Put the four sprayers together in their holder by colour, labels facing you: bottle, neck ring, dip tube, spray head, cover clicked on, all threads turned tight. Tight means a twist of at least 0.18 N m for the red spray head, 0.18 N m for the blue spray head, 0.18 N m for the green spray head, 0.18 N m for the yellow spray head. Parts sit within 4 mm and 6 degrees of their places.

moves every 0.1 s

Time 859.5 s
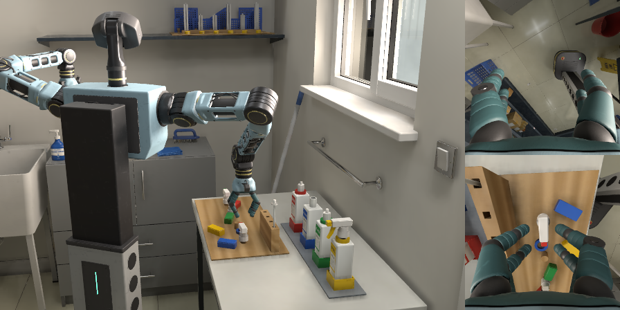C516 R509678676501600492401500484037t519473631i519527631m481527631r481473630e521569626 L327599770500600500595500470112t519566631i519434631m481434631r481566631e285554707

R497508499
hold
hold
hold
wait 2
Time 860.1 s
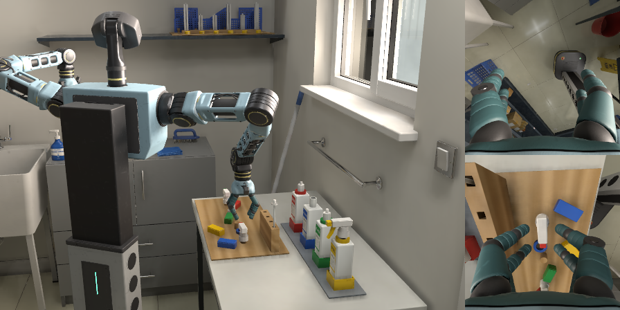C516 R508679676501600493401500484037t519473631i519527631m481527631r481473630e522570627 L327599770500600500595500470112t519566631i519434631m481434631r481566631e285554707

hold
R501500499
hold
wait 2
R500508498500499500500i500501500
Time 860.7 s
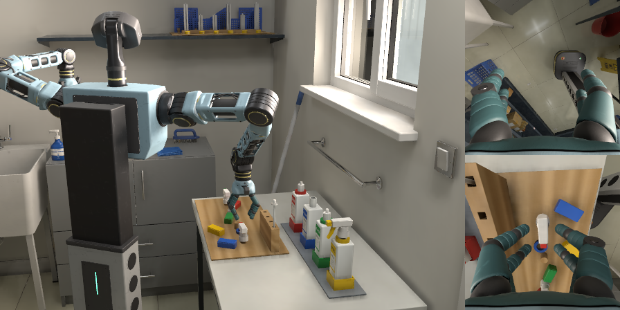C516 R509679676501600493401500484037t519473631i519527631m481527631r481473630e522570627 L327599770500600500595500470112t519566631i519434631m481434631r481566631e285554707

R501516497500498500500
R501525497
R501528497501499500500
R500525497
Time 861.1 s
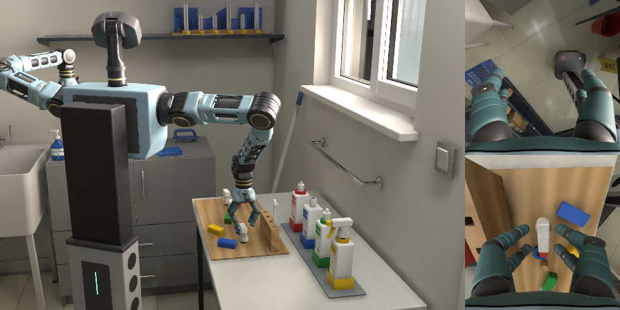C516 R509687675501600493402500482038t519473631i519527631m481527631r481473630e524574630 L327599770500600500595500470112t519566631i519434631m481434631r481566631e285554707

R500520497
hold
R500505498
hold
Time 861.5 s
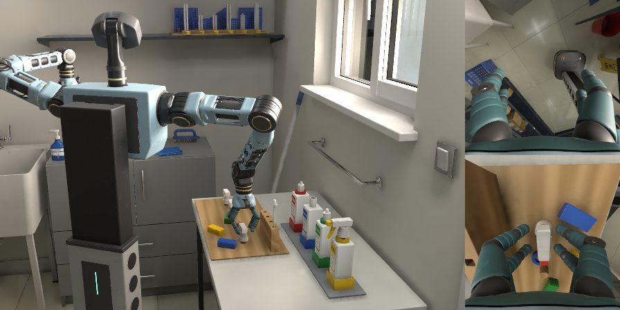C516 R509691674501600494402500482038t519473631i519527631m481527631r481473630e525577633 L327599770500600500595500470112t519566631i519434631m481434631r481566631e285554707

Rt500504500i500496500m500495500r500504500
hold
R500500500t500505500i500496500m500495500
Rt500504500i500496500m500495500r500504500
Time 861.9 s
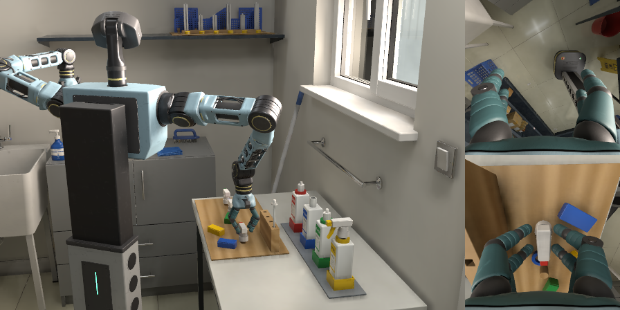C516 R509691674501600494402500482030t519478631i519524631m481522631r481477630e525577633 L327599770500600500595500470112t519566631i519434631m481434631r481566631e285554707

Rt500504500i500496500m500495500
Rt500504500i500496500m500495500r500504500
R499500499t500504500i500496500m500495500
Rt500504500i500496500m500495500r500504500
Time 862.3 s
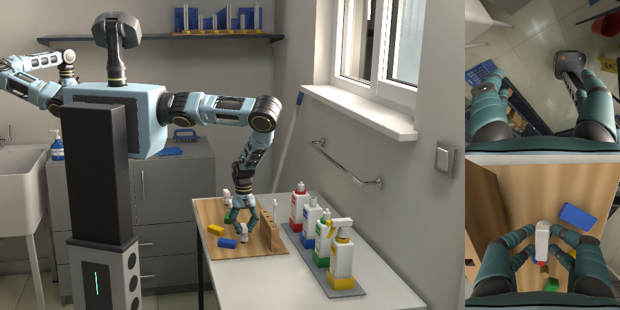C516 R509691675501600494402500482021t519482631i519519631m481517631r481480630e525577633 L327599770500600500595500470112t519566631i519434631m481434631r481566631e285554707

Rt500504500i500496500m500495500
R500500499t500501500i500499500m500499499r500500501
Rt500511495i500483493m500482492r500517493
Rt500522489i500467482m500467480r500533482
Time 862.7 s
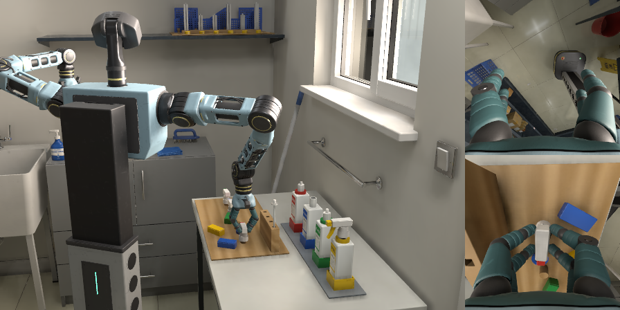C516 R509691674501600494402500482017t519484630i519518631m481515631r481482630e525577633 L327599770500600500595500470112t519566631i519434631m481434631r481566631e285554707

Rt500529483i500458471m500458470r500542471
Rt500527484i500459472r500540473
Rt500526485
hold
hold
